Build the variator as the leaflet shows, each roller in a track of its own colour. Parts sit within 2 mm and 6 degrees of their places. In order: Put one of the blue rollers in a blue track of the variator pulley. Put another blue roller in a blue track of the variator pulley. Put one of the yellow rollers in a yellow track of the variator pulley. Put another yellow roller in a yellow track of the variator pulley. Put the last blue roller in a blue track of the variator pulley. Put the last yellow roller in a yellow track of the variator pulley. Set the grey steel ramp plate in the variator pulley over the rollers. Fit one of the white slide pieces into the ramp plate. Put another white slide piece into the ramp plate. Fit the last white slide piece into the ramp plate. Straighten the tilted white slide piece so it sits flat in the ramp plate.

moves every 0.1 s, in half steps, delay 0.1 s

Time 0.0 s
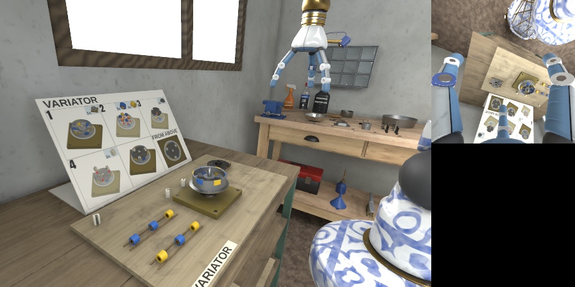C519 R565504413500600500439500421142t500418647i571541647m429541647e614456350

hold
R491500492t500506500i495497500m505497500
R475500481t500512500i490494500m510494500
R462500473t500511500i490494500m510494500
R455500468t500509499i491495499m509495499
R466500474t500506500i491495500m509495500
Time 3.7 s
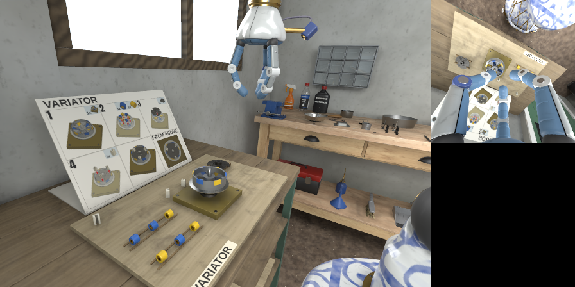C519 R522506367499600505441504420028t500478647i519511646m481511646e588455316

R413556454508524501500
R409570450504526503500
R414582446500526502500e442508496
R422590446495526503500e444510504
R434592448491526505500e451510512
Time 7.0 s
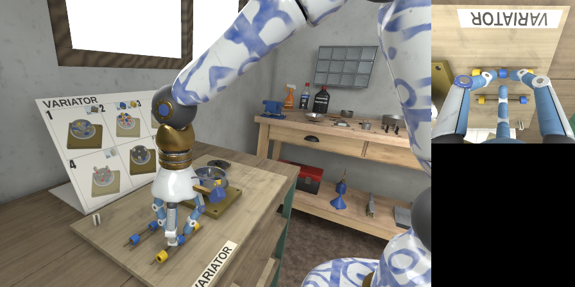C519 R486575340500600500412500452024t500480647i517510646m483510646e549464320

Rt500501500i499500500m501500500
R500500500t500504498i495497498m505497498
Rt500507497i491495496m509495496
Rt500508497i490494495m510494495
Rt500507497
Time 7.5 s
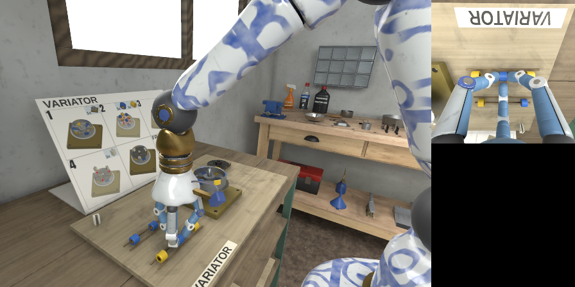C519 R487576340500600500412500452012t500485646i512509646m489507645e548465320

Rt500507497i493492495m503498498
Rm502499499
Rt500504498i496493497m499501501
hold
R500496500
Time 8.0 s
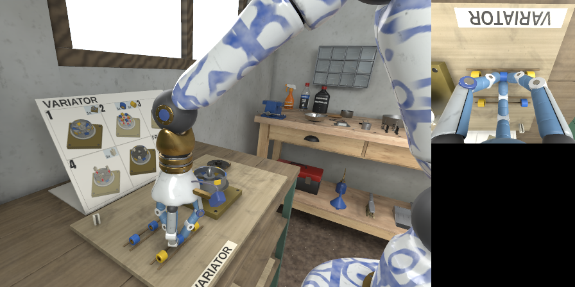C519 R487576340500600500412500452008t500486646i511509645m493504643e549465320

R501474504500492502500t500505498i497493497
R504452513495480503500
R511444539490454510500m501499500
R519446562485426516500t500506498i495493497m502498499
R524454571484412522500t500507497i494493496m503498498
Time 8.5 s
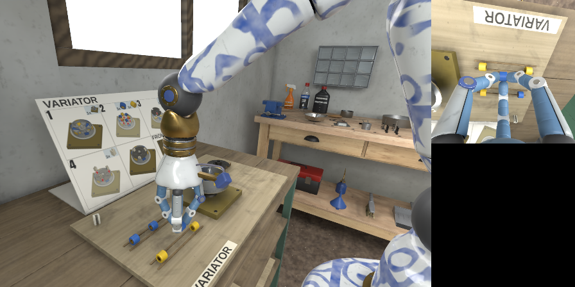C519 R487568344497600496422495438009t500485646i512508646m492505644e554462322

R522462569485410526500i493492496m503498498
R519466566487410528500t500507496
R521468567490412533500
R522472571491414537500
R524476573495420538500
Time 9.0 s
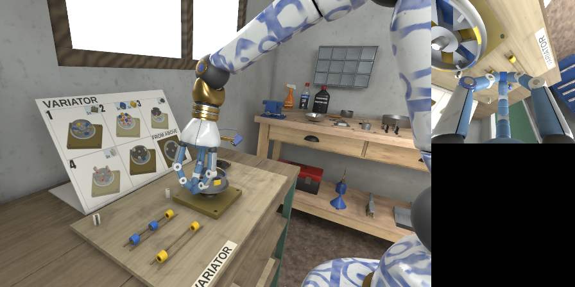C519 R493557361485596476494475403008t500486646i512508646m494504643e562462333

R519488562497436530500
R514498549498456522500
R510506534500474514500e513516541
R507508519501486508500e522512536
R505506509501494504500e517506521
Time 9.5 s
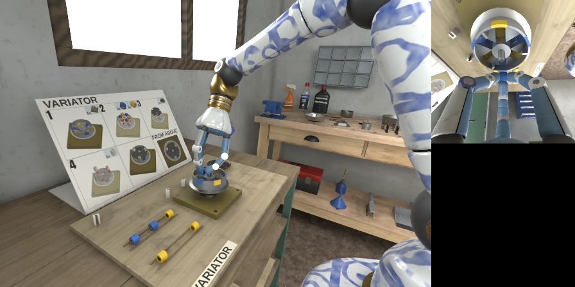C519 R497555376478590463547477415008t500486646i512508646m494504643e565467346

Re507502507
Ri493491495m501500499
hold
hold
R500508500
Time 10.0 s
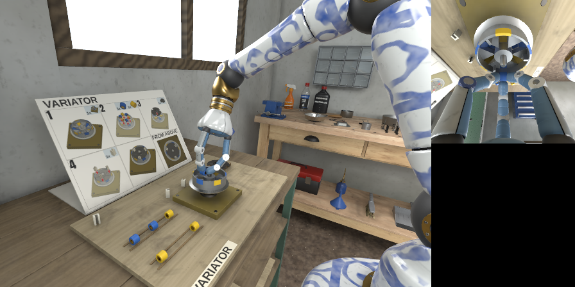C519 R498555377477590463550478416008t500486646i512508646m494504642e567468349

R500516500
R502518500
R502516500
R500514500
R500512500
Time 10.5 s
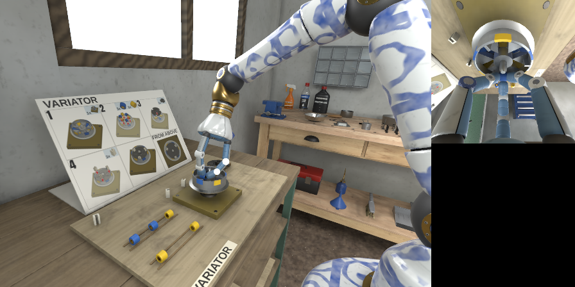C519 R498559377477590463550478416008t500486646i512508646m494504642e567469350

Rt500508497i493490495m500500501
hold
hold
hold
hold
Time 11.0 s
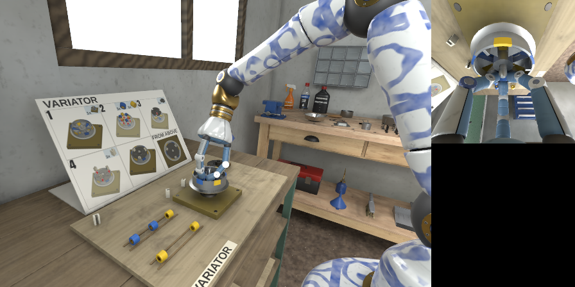C519 R498560377477590463550478416008t500486646i513507646m493504643e566469351

Rt500504498i496495497
R500498500t500500499i499500500
Rt500499500i501500500m499501500
Rt500499500i502501500m498501500
Rt500498500m497502500
Rt500497500i502501500m497502500
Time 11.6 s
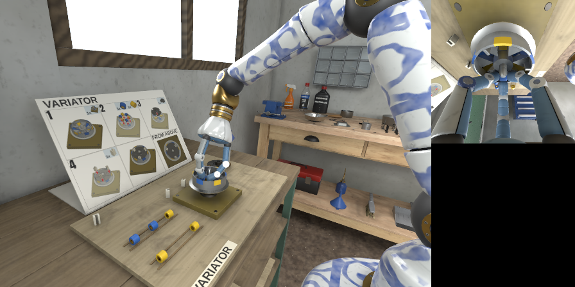C519 R498560377477590463550478416011t500484646i514509646m493505643e566469351

Rt500498500m497502501
Rm495503502
R498496500t500499500i501500500m495503502
R495480495500504498500i501500500m495502502
R488466488501512494500t500497500i503501500m494503501
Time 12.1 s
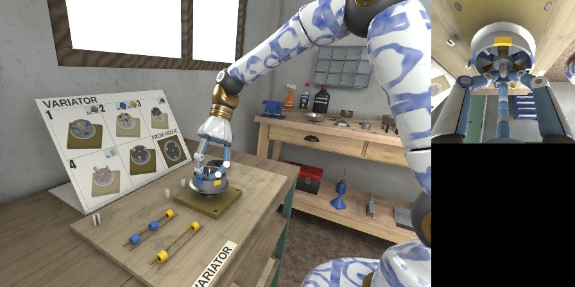C519 R498560377477590463550478416019t500481646i516510646m487508645e566469351

R468480462501534482500m495502501
R448504440501556470500
R437518430504570464500
R440522435506578465500
R446524438508580469500
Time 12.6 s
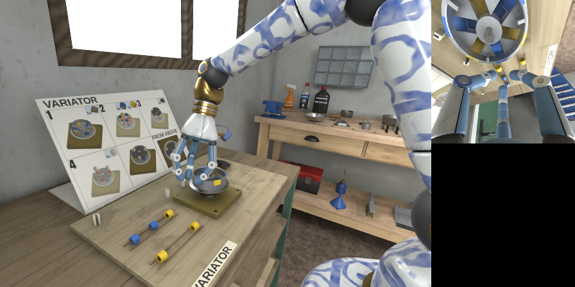C519 R486559365484595474504474403027t500479646i519511646m481510646e558466339

R446524440509580471500
R446524438511582473500
R446524440514580478500
R446524440513574482500
R449524444513566486500
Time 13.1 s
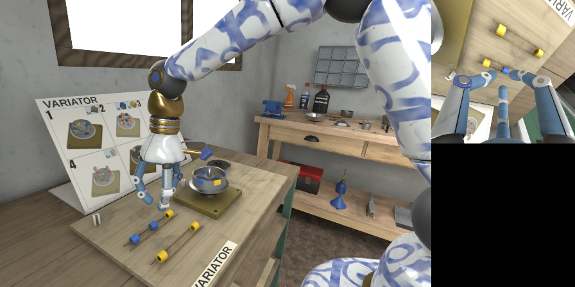C519 R474565351494599490439489422027t500478646i519511646m481510646e547468330

R461520457510548492500
R473514469507532495500
R483512481505518497500
R490512488502508498500
R497508495502504500500
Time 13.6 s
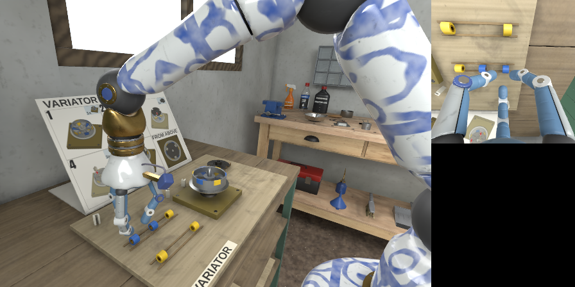C519 R464570340500600500413500452027t500478646i519511646m481510646e536473323

hold
hold
hold
hold
R500512500
R500526498t500502500i498499500m502499500
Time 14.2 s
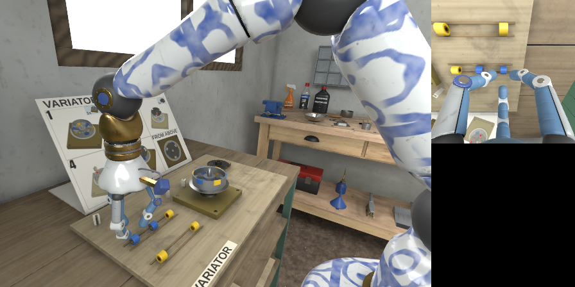C519 R464571339500600501412500452027t500478646i519511646m481510646e536473323

R500528498t500505500i496498500m504498500
R500520500
R502510500t500505500i496498500m504498500
Ri496498500m504498500
Rt500502499i496498499m503498499
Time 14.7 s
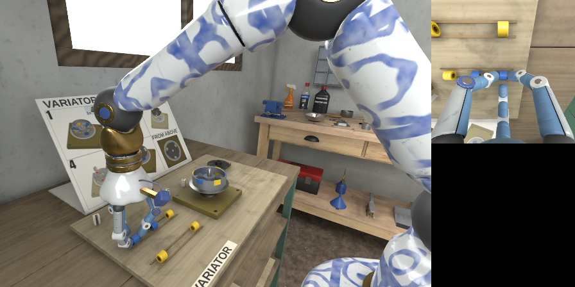C519 R464576339500600500412500452018t500484646i515509646m485508646e534475323

Rt500505497i493495496m506496496
Rt500508496i491493494m508495495
Rt500507497
Ri493493496
Rm502499500
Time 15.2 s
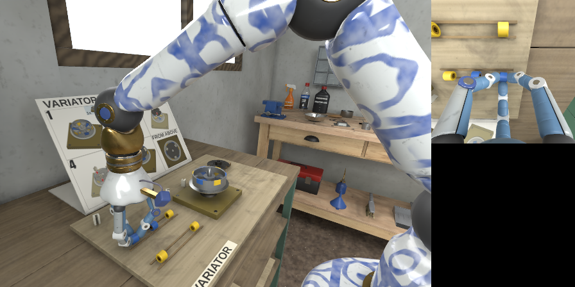C519 R464576339500600500412500452008t500486645i511509645m493504642e534475323

Rt500507497
Ri494492496
R500496502
R502478502500502500500t500505498i495492497m500501500
R506458509502504502500t500504498i497493497m498501500
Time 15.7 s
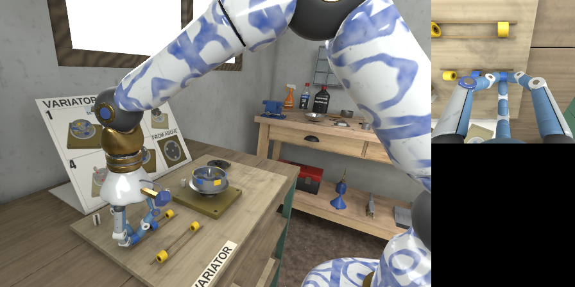C519 R464576339500600501412500452008t500486646i512508646m493504643e534474323

R525448533507510505500
R544446561513518508500
R557448579518524511500t500505498m501500500
R564454586520528514500i496493497m502499500
R564458586522530516500t500506497i495493496m503499499
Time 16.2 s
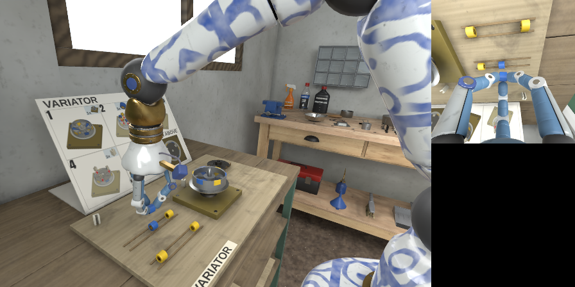C519 R472563351494599509407498464010t500485646i513508646m491505643e545466322

R566460589521532518500t500507497i494492496m503498499
R566464589521532518500
R566472589519528518500
R557484579515522517500i493492496
R547496565512518512500
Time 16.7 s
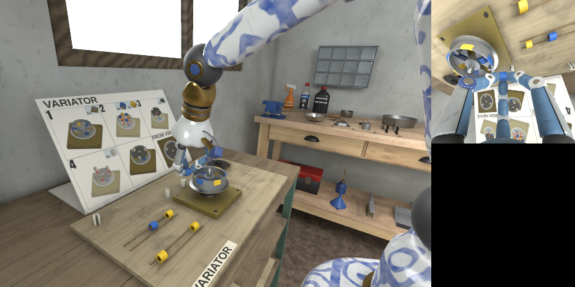C519 R489553375483594530402486489008t500485646i513507646m494504643e562459319

R534504549509512508500
R524508535505508505500
R516510523503504505500
R510510514
R505506505502502500500
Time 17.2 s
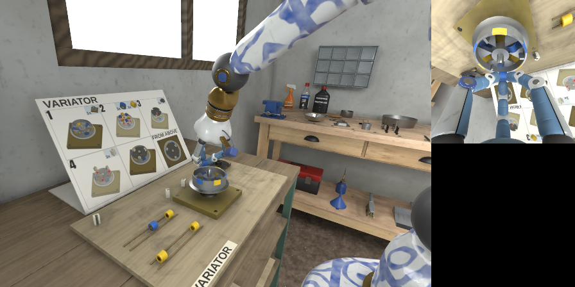C519 R497554388479590538402478498008t500485646i513507646m494503643e566458320

hold
R500500500
hold
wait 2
R500508498
R500516498
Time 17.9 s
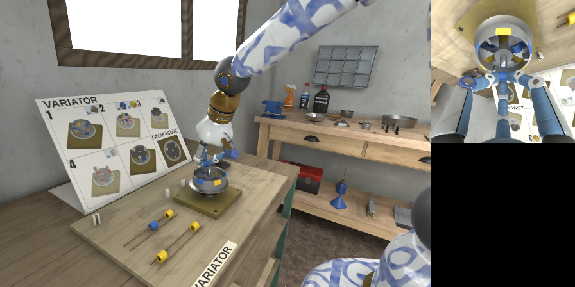C519 R498555389479590539402478498008t500485646i513507646m494503643e565458320

R500518498
R500516498500498500500
R500514498
R500510500
R500506500
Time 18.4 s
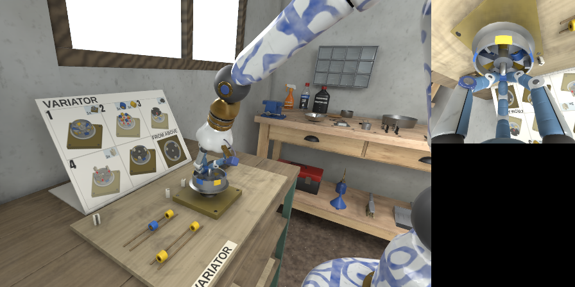C519 R498559388479590539402478498008t500485646i513507646m494503643e564459320

hold
hold
Rt500508497i494491496m500499499
hold
hold
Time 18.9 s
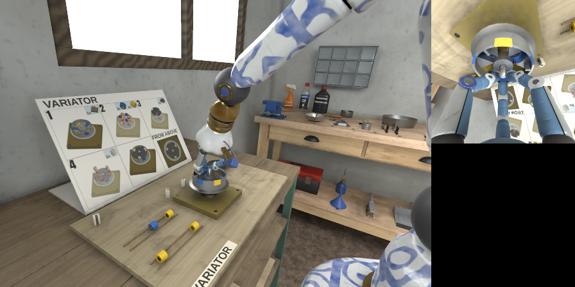C519 R498560388479590539402478498008t500486646i513507646m493503643e563459321

R500498500t500504498i497496498
Rt500499500i499500500m500500501
R500498500i501500500m499501501
Rt500498500i501500500m498502501
Rt500498499i502501499m498502500
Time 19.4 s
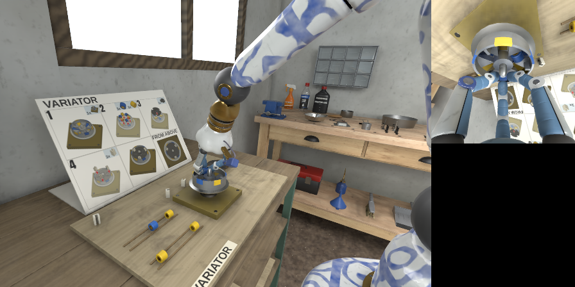C519 R498560388479590539402478498011t500484647i514509647m493503643e563459321

Rt500498499i502501499m498502500
Rm498501500
Rt500499500m496502501
Rt500499501m494503503
Ri501500501m494503503
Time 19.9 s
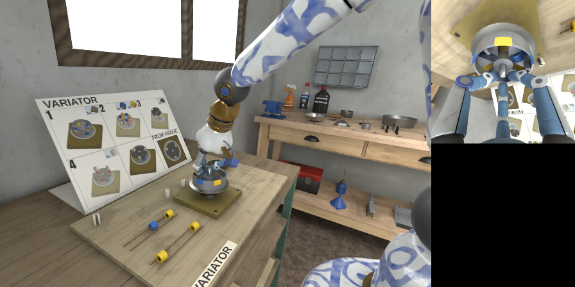C519 R498560388479590539402478498017t500482646i516509646m489506644e563459321

Rm496503502
R500498500
R496480497498498498500m498501501
R494460491497496495500t500498500i501501500m498501501
R471458467490486488500t500497500i502501500m497502501
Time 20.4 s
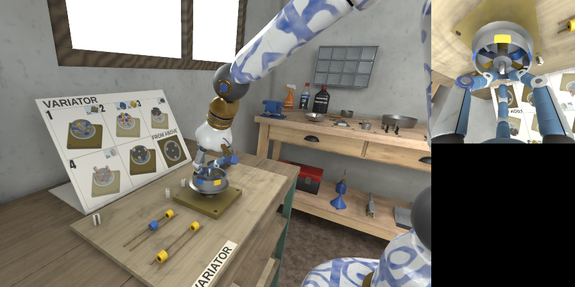C519 R497557388480590538402479497022t500481647i517510647m484509646e564459320

R446472438481472478500
R433506421475460471500m498501500
R433540419471454470500
R441560431470458474500
R453564445473464481500
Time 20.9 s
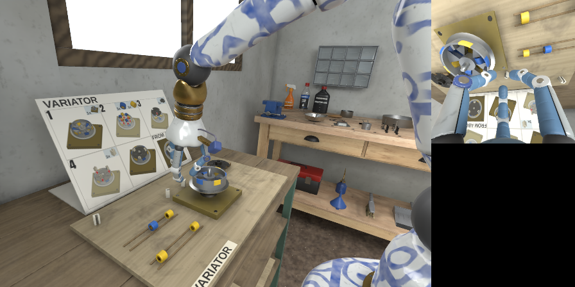C519 R484558370492599515405497469027t500478647i519511647m481511647e556462323

R468556460478474488500
R478540474487484494500
R487528483492490497500
R492522490
R496512497498498500500
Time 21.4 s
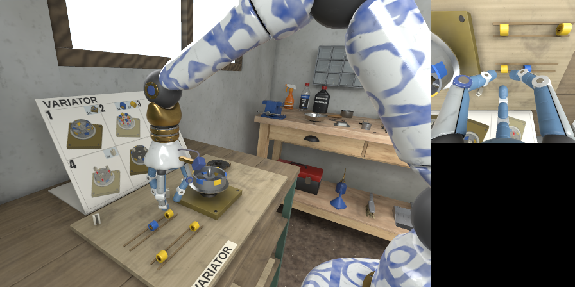C519 R477570361500600501412501453028t500478647i519511647m481511647e543470330

hold
hold
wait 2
R502514500
R502526500500502502500t500503500i497498500m503498500
R500528500t500505500i495497500m505497500
